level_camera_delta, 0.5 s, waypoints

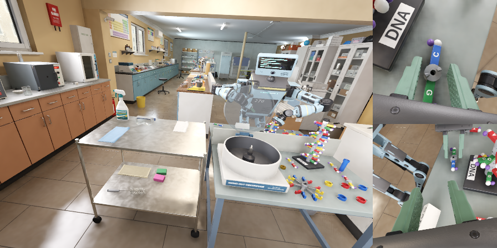R 624 415 1349, 77 57 29, 36 -1 -93, 36. L 846 588 1370, -66 75 -7, -11 -1 99, 36. Base. Camera 618, 2 40 92, 100 -6 0

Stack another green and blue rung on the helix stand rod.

R500501500 L499509500 B500500500
